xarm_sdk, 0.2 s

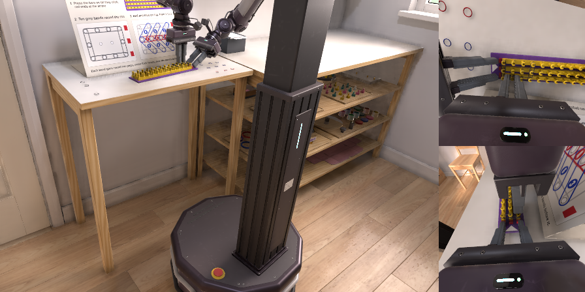R 431 -121 820, 0 82 -57, 100 0 1, 27. L 447 -76 835, 0 0 -100, 1 100 0, 10. Base. Camera -565 760 1216, 58 -63 -51, -71 -70 7
right.set_servo_cartesian([430.5, -121.3, 819.5, 179.4, -55.0, 90.5])
right.set_gripper_position(209)
left.set_servo_cartesian([447.1, -76.0, 835.1, 179.8, 0.0, 179.4])
left.set_gripper_position(78)
base.move(0.0, 0.0, 0.0)

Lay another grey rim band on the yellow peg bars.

right.set_servo_cartesian([426.9, -122.5, 807.8, 180.0, -53.2, 89.9])
left.set_servo_cartesian([448.0, -76.6, 839.1, 179.8, -0.1, 179.4])
base.move(0.1, 0.0, 0.0)
